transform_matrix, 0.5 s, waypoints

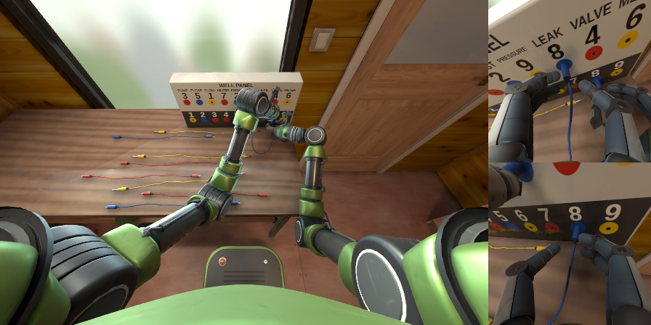R 695 -142 82, 84 28 -47, 25 -96 -11, 28, tips 0 -23 145, 12 22 147, -12 22 146. L 702 -87 178, 84 1 -54, -24 -89 -38, 28, tips 0 23 146, 12 -22 147, -12 -22 146. Base. Head 0 56. Camera 106 -1 638, 55 0 -83, 0 -100 0
right matrix: 0.481 0.253 0.839 0.695 0.023 -0.961 0.276 -0.142 0.876 -0.114 -0.468 0.082; gripper: 0.028; thumb: 0.000 -0.023 0.145; index: 0.012 0.022 0.147; middle: -0.012 0.022 0.146
left matrix: 0.487 -0.244 0.839 0.702 -0.455 -0.891 0.005 -0.087 0.745 -0.384 -0.545 0.178; gripper: 0.028; thumb: 0.000 0.023 0.146; index: 0.012 -0.022 0.147; middle: -0.012 -0.022 0.146
base: 0.000 0.000 0.000
head: 0.001 0.981

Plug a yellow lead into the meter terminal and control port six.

right matrix: 0.593 -0.108 0.798 0.566 -0.068 -0.994 -0.084 -0.147 0.802 -0.004 -0.597 0.165; index: 0.012 0.023 0.147
left matrix: 0.602 -0.008 0.799 0.698 -0.296 -0.931 0.214 -0.044 0.742 -0.365 -0.562 0.202; gripper: 0.029; index: 0.012 -0.023 0.147
